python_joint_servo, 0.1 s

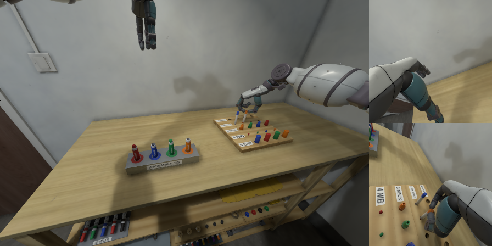R joints -34 98 74 79 116 -66 -42, 715 -653 932, -1 0 -100, 82 58 -1, 4, tips 24 39 134, 27 71 135, 9 54 93. L joints 148 6 -71 69 70 -100 58, 819 -144 1276, 0 0 -100, -100 0 0, 119, tips 22 14 152, 30 -130 154, 6 -130 154. Torso joints 289. Base. Camera 257 -37 1261, 78 -35 -52, -41 -91 0
right.servo_j([-0.598, 1.715, 1.291, 1.382, 2.029, -1.154, -0.741])
right.gripper.move(0.004)
right.move_thumb(0.024, 0.039, 0.134)
right.move_index(0.027, 0.071, 0.135)
right.move_middle(0.009, 0.054, 0.093)
left.servo_j([2.583, 0.109, -1.234, 1.198, 1.215, -1.753, 1.014])
left.gripper.move(0.119)
left.move_thumb(0.022, 0.014, 0.152)
left.move_index(0.030, -0.130, 0.154)
left.move_middle(0.006, -0.130, 0.154)
torso.move(0.289)
base.move(0.000, 0.000, 0.000)

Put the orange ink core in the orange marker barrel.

right.servo_j([-0.599, 1.715, 1.291, 1.383, 2.029, -1.153, -0.740])
right.gripper.move(0.000)
right.move_thumb(0.024, 0.042, 0.133)
right.move_index(0.027, 0.066, 0.135)
right.move_middle(0.009, 0.054, 0.092)
